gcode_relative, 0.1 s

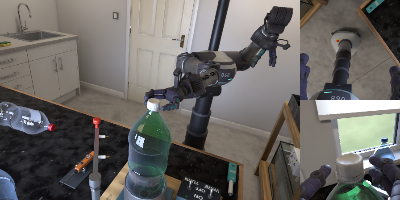R 478 -546 388, 45 -89 0, -89 -45 0, 41, tips 0 -26 96, 8 26 96, -8 25 96. L 324 -35 416, 0 0 -100, 0 -100 0, 83, tips 0 50 96, 8 -49 97, -8 -49 97. Camera 864 -734 615, -81 36 -45, 37 93 8

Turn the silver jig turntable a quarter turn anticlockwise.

T1 G91 G1 X-0.3 Y0.0 Z-0.4 A0.0 B0.0 C-0.3 S40.7
